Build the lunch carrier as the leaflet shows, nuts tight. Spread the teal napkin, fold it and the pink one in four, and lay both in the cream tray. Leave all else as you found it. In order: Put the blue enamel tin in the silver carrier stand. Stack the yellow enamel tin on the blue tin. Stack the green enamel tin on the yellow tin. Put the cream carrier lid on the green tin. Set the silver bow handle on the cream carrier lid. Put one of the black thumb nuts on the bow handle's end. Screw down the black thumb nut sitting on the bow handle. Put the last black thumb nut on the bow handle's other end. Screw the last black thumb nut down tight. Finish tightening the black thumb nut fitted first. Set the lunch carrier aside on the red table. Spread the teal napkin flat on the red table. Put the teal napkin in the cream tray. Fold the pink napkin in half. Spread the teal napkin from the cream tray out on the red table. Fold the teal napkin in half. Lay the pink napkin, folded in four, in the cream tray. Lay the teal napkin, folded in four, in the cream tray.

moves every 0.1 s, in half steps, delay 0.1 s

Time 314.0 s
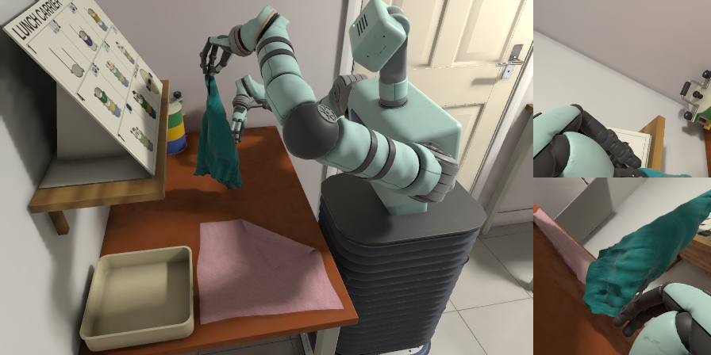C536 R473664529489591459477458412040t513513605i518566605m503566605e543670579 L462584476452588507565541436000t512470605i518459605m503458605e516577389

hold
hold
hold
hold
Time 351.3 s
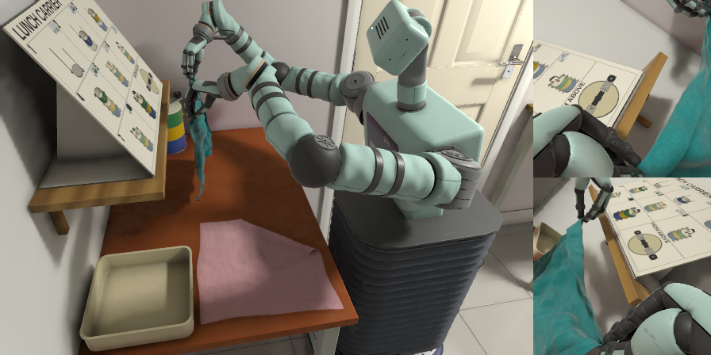C536 R440608530480596480455473415000t513531606i518542606m504540607e509622566 L452608467453588502582545466000t513469605i518457605m504459607e519592389

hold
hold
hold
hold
R500516502 L503516490502500498500
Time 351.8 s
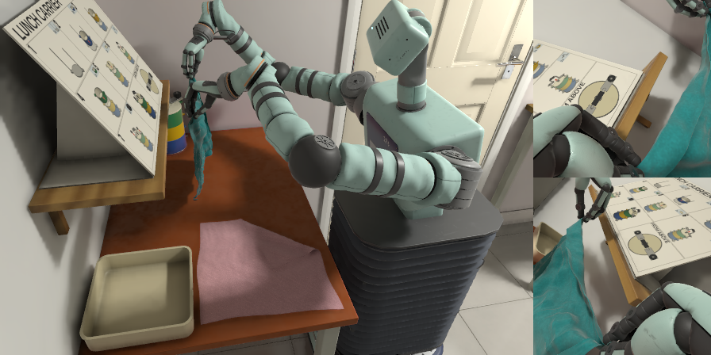C536 R440608530480596480455473415000t513531606i518542606m504540607e509622566 L452608467453588502582545466000t513469605i518457605m504459607e519592389

R501536506 L508534481501500494500
R517550510 L522548481501500494500
R538556513e533558524 L541556487501500494500
R558552515e544562531 L560554498
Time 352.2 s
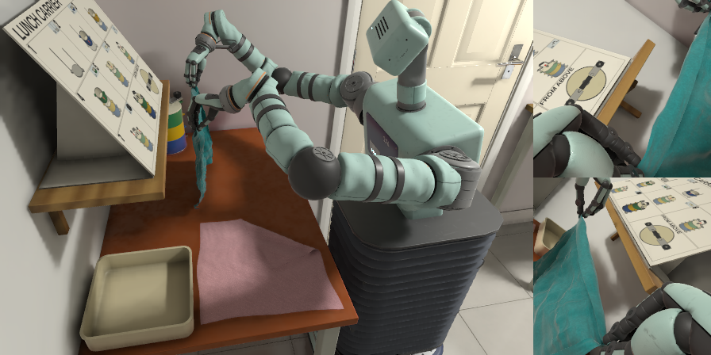C536 R442617532480596480455473415000t513531606i518542606m504541607e511628568 L455617464456590503584542466000t513469605i518457605m504459607e519595385

R570548513 L571550507500500498500
R574552513500500498500 L574552511499500496500
R572558511499500496500 L572556509
R570562509 L570562509501500494500
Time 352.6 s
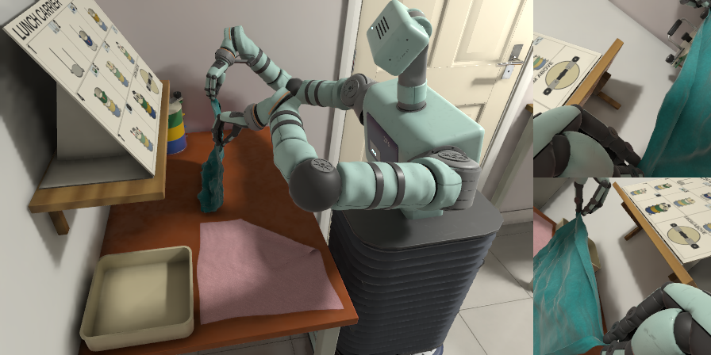C536 R456629535480596480454473415000t513532606i518543606m504537605e524641577 L469629466458590503585541466000t513469605i518456605m504459607e519599382

R570564509501498496500e564558514 L570566509501500492500
R570566509501498494500e564556508 L568564510501500492500
R568564511501500494500e567552506 L568564510501500492500
R568562511503500494500e567546502 L568562510499500490500
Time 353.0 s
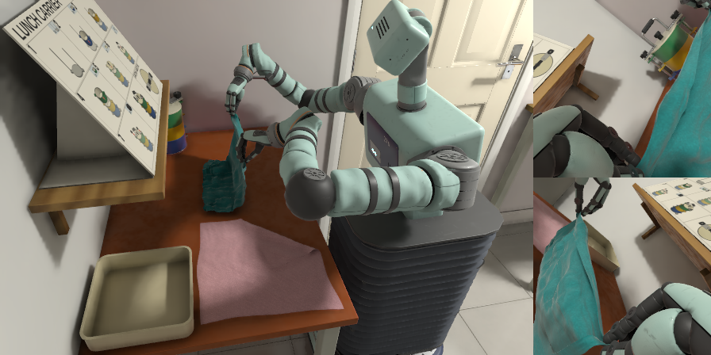C536 R471644537482596480454474415000t513532606i518543606m504537605e539653581 L484644469462592504587537467000t513469605i518456605m504459607e517606384

R568562510503500494500 L566560510499500490500
R566560510505498493500 L564560510500500488500
R564558508505498491500 L564558508500500486500e493530525
R564558508505500491500 L564558508500500486500e496528529
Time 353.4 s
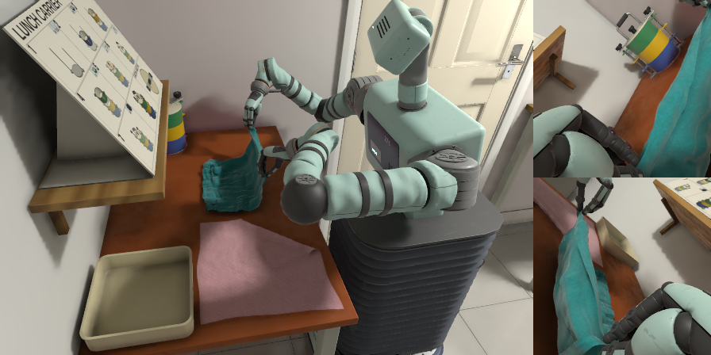C536 R485658540486598483453479415000t513532606i518543606m504537605e555663581 L499658471470595504589530467000t513469605i518456606m504459607e516613389

R564558510505500493500 L562556510500500486500
R564556510505500493500e568528481 L562554510498500486500
R562554508505500493500e564528480 L562552508498500486500
R560544509e564520480 L557542507500500488500
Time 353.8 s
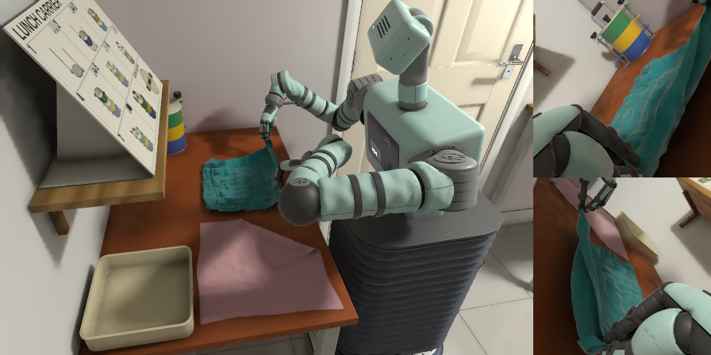C536 R499671543491599487451484414000t513532606i518543606m504537605e571670578 L512672474479598504592521467000t513469605i519456606m504459607e515620395

R553536507501498496500e558516479 L551536506503500490500
R537534505 L537534503501500494500
R518534502 L520534501499500496500
R502532498 L502532500
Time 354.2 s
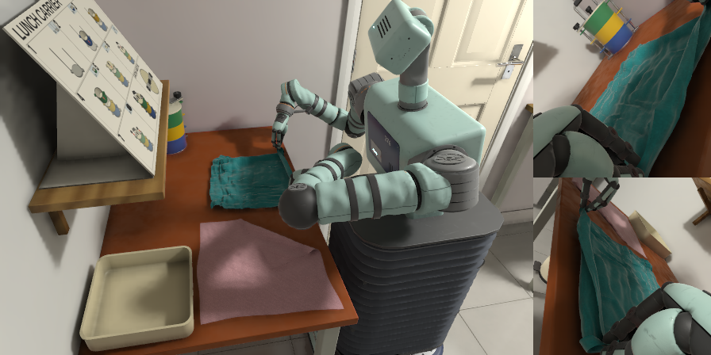C536 R509681544493599487452485414000t513532606i518543606m504537605e584674573 L522681475486599504593515467000t513469605i519456606m504459607e515627400

R492526497 L492526497
R492512497 L492512497
L499502496
R502500500
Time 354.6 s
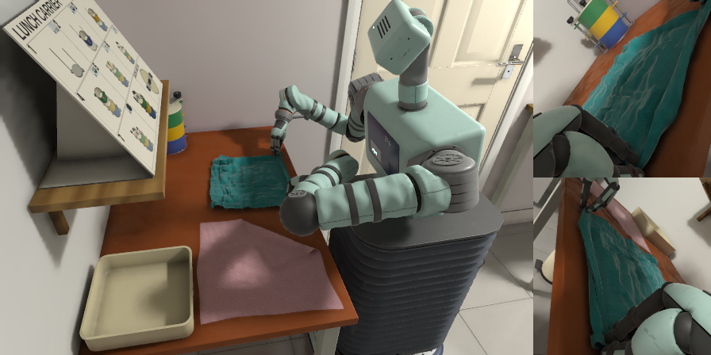C536 R507685544493599487452486414000t512532606i518543606m504537605e584677570 L520685475486599504593514467000t513469605i519456606m504459607e516631400

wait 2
Rt501507497i499496498m500502500 Lt500494498i499503499m500502498
Rt500496499i500508501m499510501 Lt500504499i499492501m499491500
R502498500t500484500i500519501m499523502 Lt499516500i499481501m499480500
Rt500479499i499520500m499528500 Lt499520499i499482499m500477500
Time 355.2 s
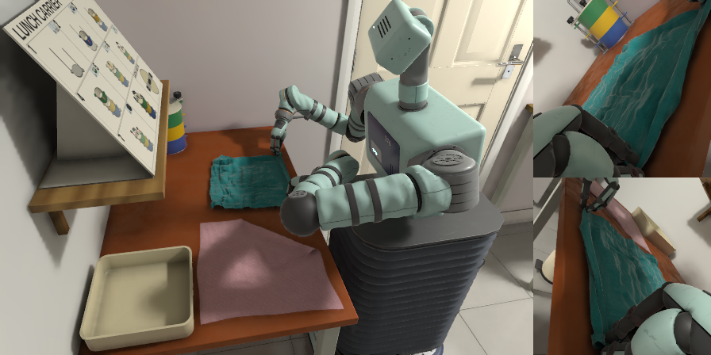C536 R507685544493599487452486414000t512532605i518544606m504539605e584677570 L520685475486599504593514467000t513469605i518455606m504457606e516631400

Ri499521498 L502496500i500482499m500484499
Rt501488499i500511499m500513499 Lm500489499
Rt501492499 Lt500505500
Ri500501500 Lt500502500
